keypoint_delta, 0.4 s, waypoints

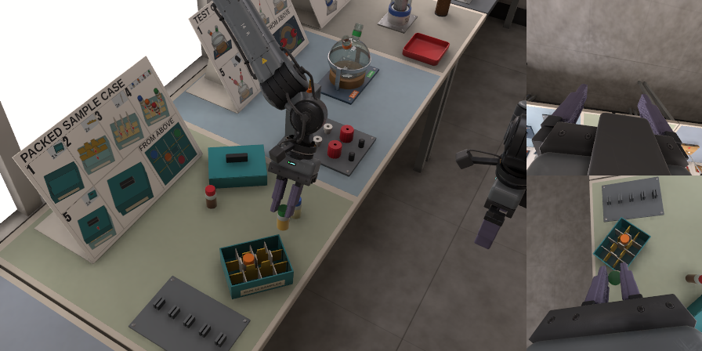R 44 961 812, -25 84 -48, -89 0 45, 23. L 429 851 687, -1 100 0, -54 -1 -84, 94. Base. Camera 1112, 0 73 69, 100 0 0

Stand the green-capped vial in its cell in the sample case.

R481508480489501506507501499 L500500500 B500500500
